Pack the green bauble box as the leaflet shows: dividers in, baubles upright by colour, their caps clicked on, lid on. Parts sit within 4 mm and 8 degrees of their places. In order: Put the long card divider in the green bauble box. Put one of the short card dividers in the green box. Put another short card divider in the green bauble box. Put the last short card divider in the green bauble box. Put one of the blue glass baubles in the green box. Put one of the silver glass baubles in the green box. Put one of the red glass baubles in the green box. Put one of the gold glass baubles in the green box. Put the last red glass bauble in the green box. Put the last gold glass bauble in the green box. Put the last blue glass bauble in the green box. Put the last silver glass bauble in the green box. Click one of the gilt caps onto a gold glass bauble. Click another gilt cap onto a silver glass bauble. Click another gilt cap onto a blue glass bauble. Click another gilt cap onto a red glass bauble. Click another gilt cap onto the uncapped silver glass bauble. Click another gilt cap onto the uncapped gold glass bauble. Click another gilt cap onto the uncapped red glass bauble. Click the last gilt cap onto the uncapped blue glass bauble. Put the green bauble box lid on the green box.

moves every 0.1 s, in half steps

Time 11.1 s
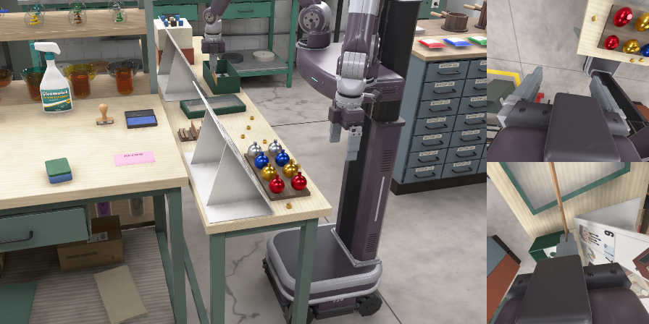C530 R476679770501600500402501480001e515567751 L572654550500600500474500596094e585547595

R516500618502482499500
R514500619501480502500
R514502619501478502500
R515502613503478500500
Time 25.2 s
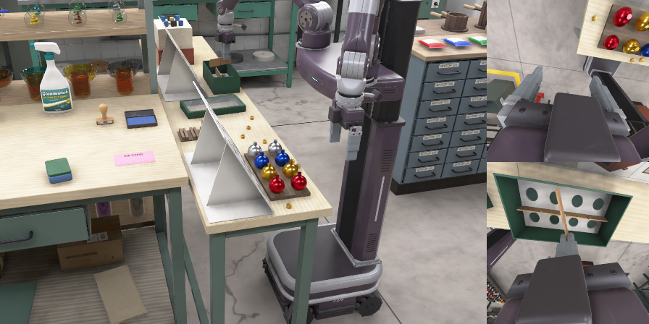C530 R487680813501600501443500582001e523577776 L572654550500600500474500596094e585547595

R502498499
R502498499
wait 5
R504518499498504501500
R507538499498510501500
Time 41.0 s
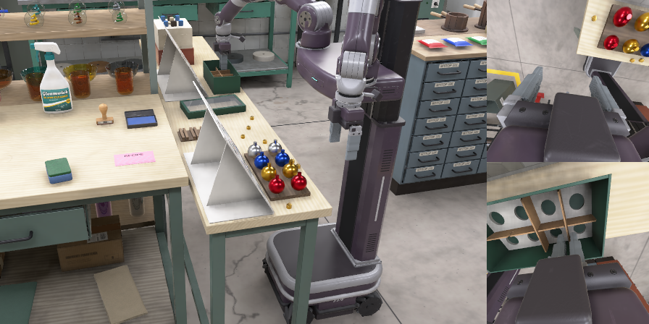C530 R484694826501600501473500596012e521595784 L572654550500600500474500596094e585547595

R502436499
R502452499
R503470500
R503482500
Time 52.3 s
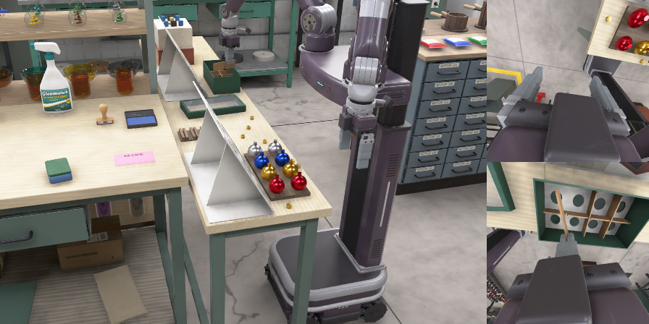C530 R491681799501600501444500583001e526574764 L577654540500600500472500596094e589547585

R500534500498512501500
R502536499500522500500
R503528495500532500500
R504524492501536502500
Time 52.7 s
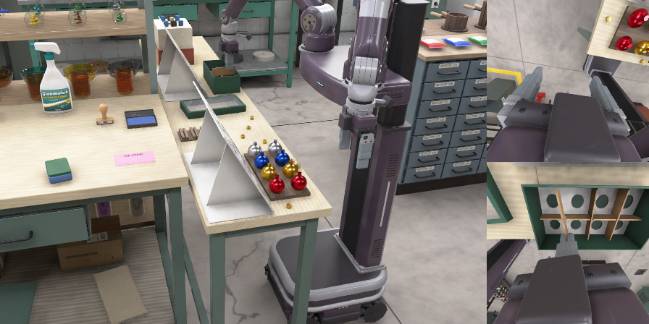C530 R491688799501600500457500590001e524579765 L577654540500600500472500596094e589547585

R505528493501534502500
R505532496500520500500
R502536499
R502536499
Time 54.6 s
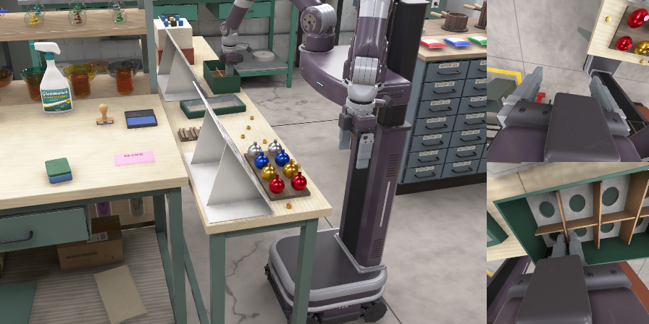C530 R492698798501600500472500596012e522587767 L577654540500600500472500596094e589547585

R502430499
R502418493500500500518
R505420469
R511436441
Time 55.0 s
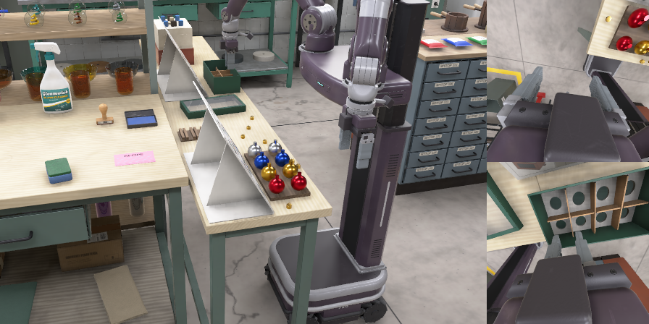C530 R492682794500600501472499596030e525574763 L578654540500600500472500596094e589547585

R517462415
R520488399
R520500394
R522502393
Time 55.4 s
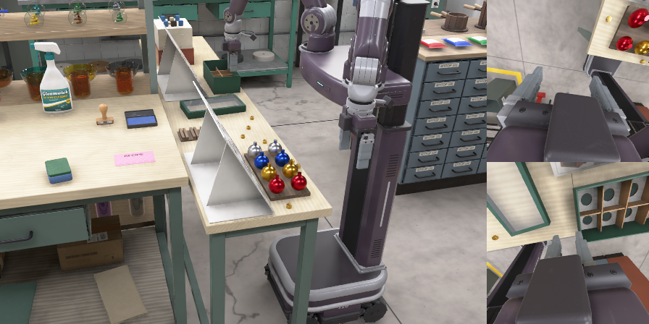C530 R496679773500600502472499596030e527564751 L577654540500600500472500596094e589547585

R522502393
R522504390
R522504393
R522504393
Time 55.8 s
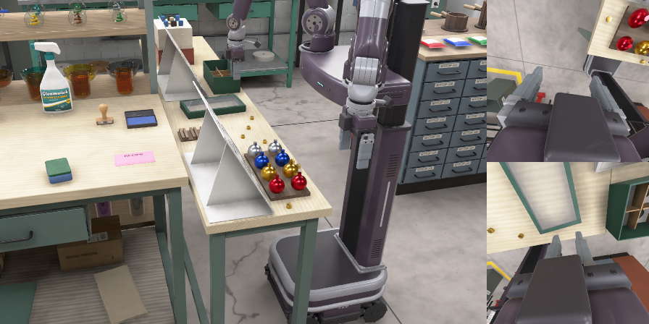C530 R500680749501600502472498596030e527560738 L578654540500600500472500596094e589547585

R522506393
R522508393
R522506393
R522506393
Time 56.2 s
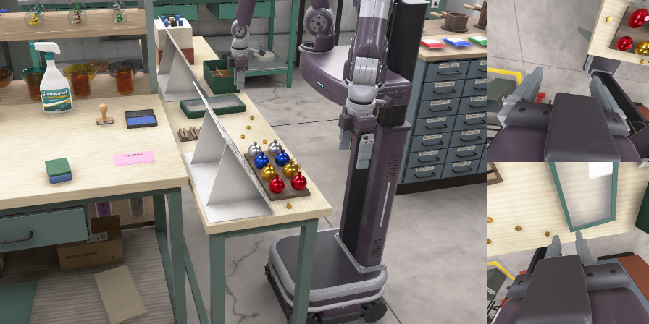C530 R503681727501600502472498596030e526558724 L577654540500600500472500596094e589547585

R522506393
R523506391
R522506393
R522506393
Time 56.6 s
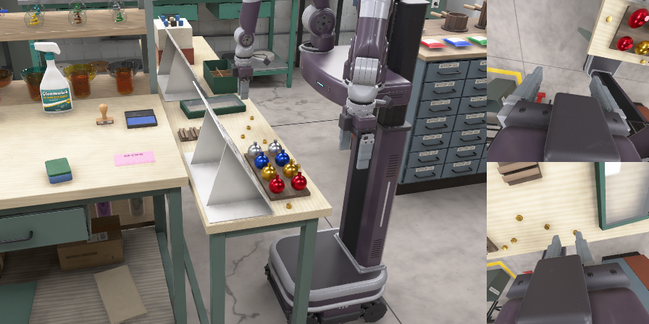C530 R507683704501600503472498596030e527558709 L578655539500600500472500596094e589547585

R522506393494500500500
R523506391
R523506394
R522506393
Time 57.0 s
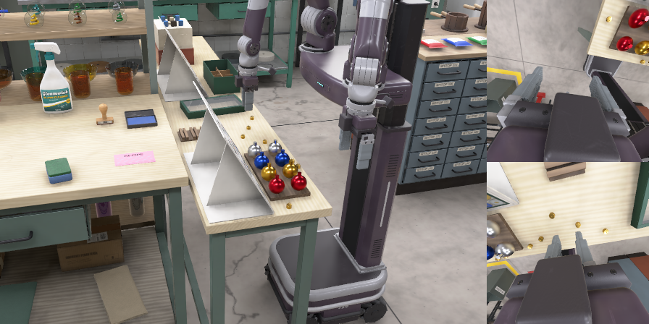C530 R511684681500600502472498596030e530560693 L578655539500600500472500596094e589547585

R522506393
R522506393
R523504394
R523504394
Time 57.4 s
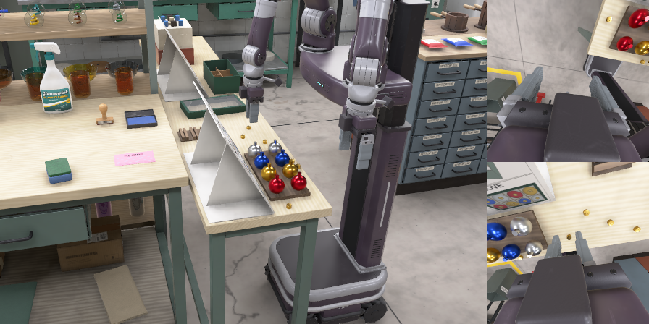C530 R515685658500600502472498596030e535564679 L578655539500600500472500596094e589546585

R520504394
R522506393
R522506393
R523506394
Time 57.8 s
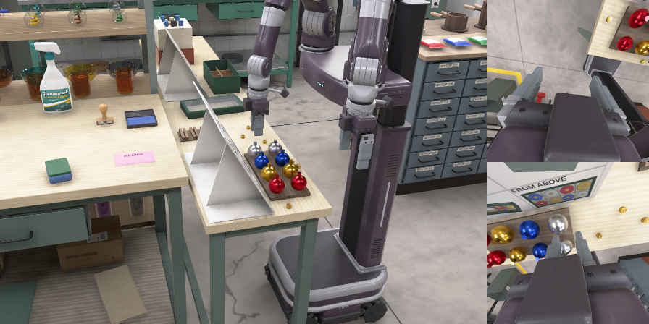C530 R519687634500600502472498596030e539570667 L578655539500600500472500596094e589546585

R521504395
R521504401
R517504418
R514502439
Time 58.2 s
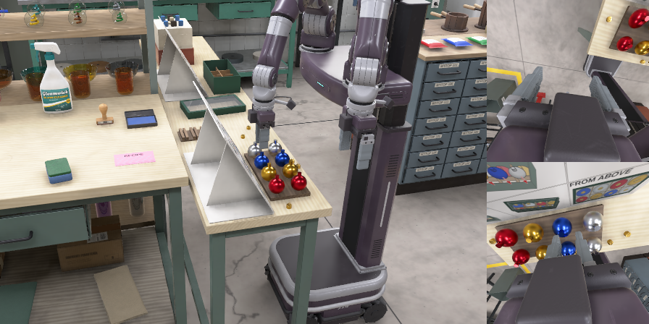C530 R522688615500600502472499596030e543578657 L578655539500600500472500596094e589546585

R509500461
R505500478
R504500492
hold
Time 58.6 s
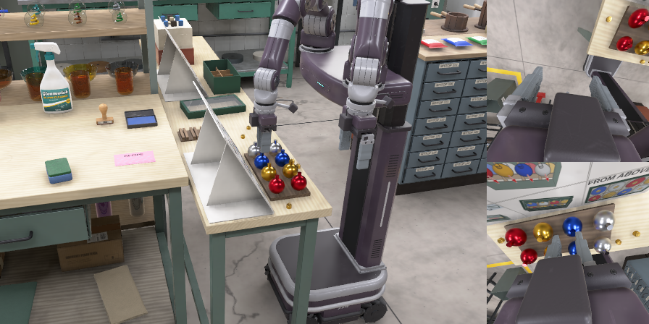C530 R523688610500600501472499596030e544581654 L578655539500600500472500596094e589546585

hold
hold
hold
R501498504
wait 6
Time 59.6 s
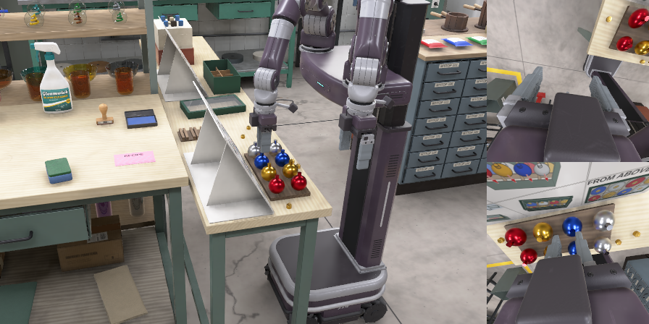C530 R523688611500600501472499596030e544580654 L578655539500600500472500596094e589546585

R499512511
R496526519
R497528518
R498524510
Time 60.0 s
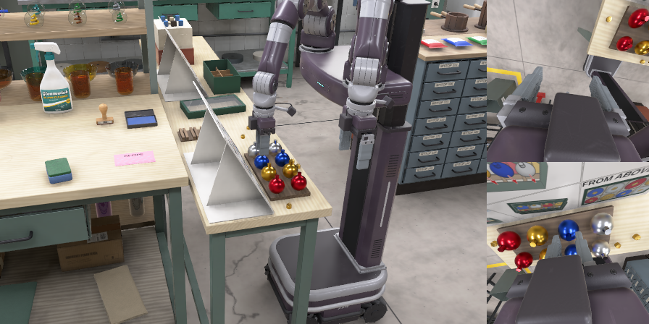C530 R522693613501600501472499596030e543583654 L577655539500600500472500596094e589546585

R501514504
R501506502
R501502502
hold
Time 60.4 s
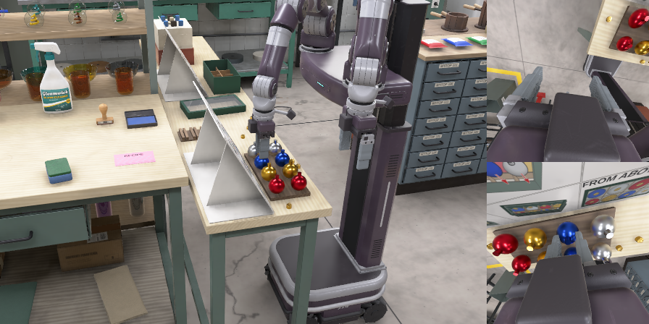C530 R522695613500600501472499596030e543584654 L578655539500600500472500596094e589546585

hold
R501498504500500500479
hold
hold
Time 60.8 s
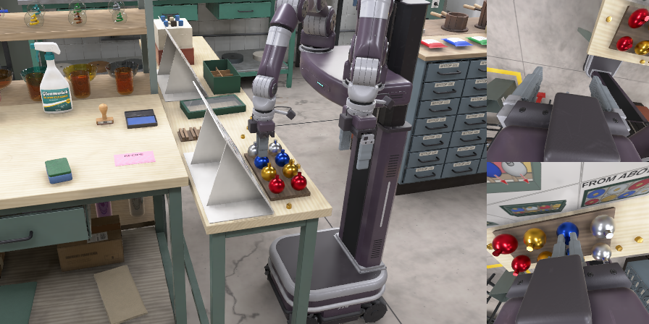C530 R522695614500600501472499596011e543584654 L578655539500600500472500596094e589546585

hold
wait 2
R501476502500500500496
R501450502500500500508
R501422502
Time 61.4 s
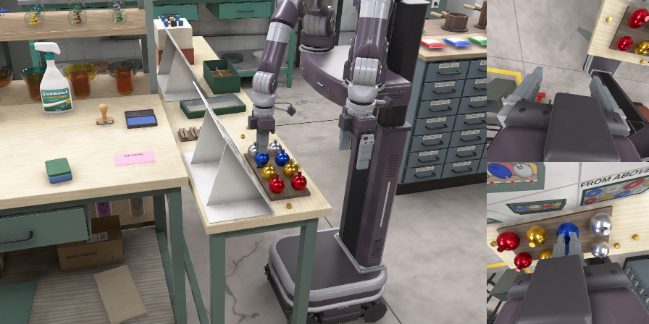C530 R522690613500600500472500596011e543581655 L577655539500600500472500596094e589546585

R501406507
R495412531
R485432560
R479464586
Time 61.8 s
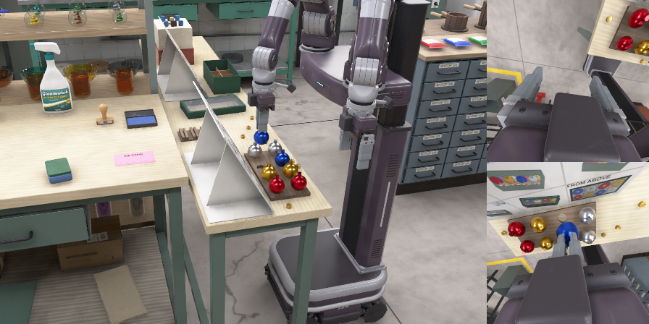C530 R521673619500600500472500596011e545566663 L578655539500600500472500596094e589546585

R475486600
R473498607
R474500609
R475500607
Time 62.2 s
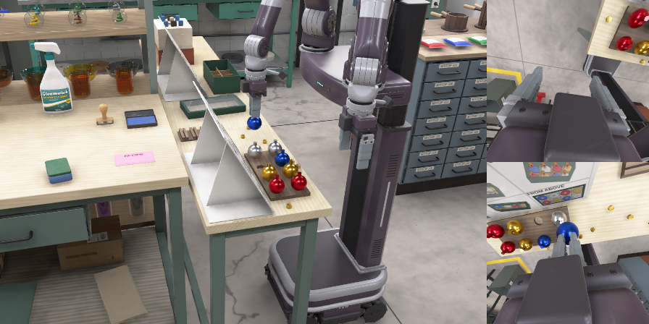C530 R515672641501600500472501596011e541559675 L577655539500600500472500596094e589546585

R475500607
R474500609
R474500611
R474502609
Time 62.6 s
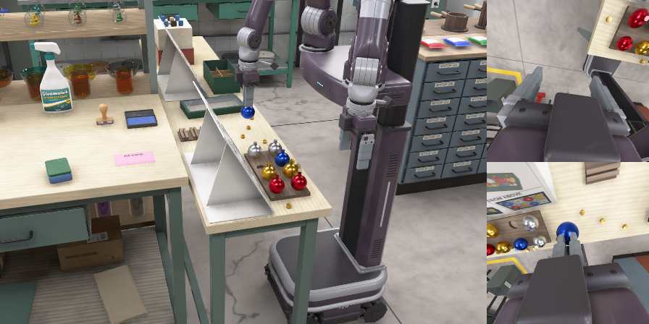C530 R510672664501600499472501596011e538554687 L578655539500600500472500596094e589547585

R474502609
R474502609
R475500610
R474502611
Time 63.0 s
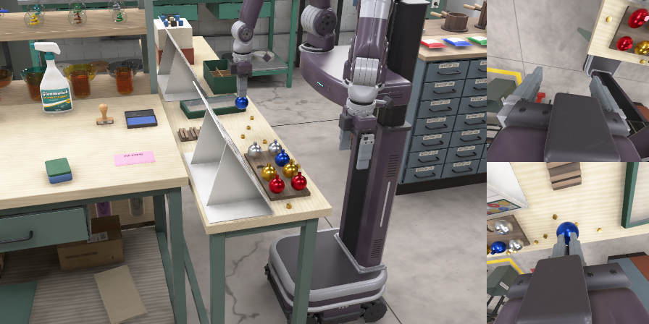C530 R505672686501600499472501596011e534553700 L578655539500600500472500596094e589547585

R474502609
R474502609
R474502609
R474502609504500502500
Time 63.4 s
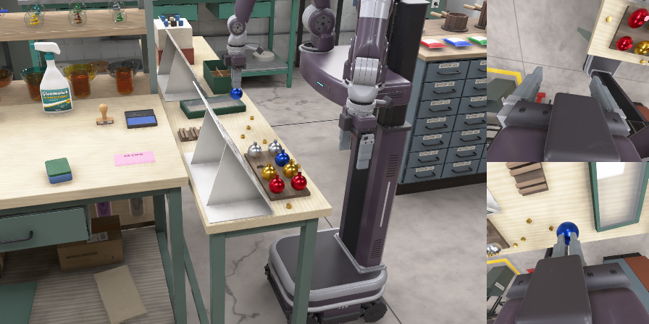C530 R499673709501600499472501596011e530553713 L578655539500600500472500596094e589547585

R474500611
R475500610
R474502609
R474502609
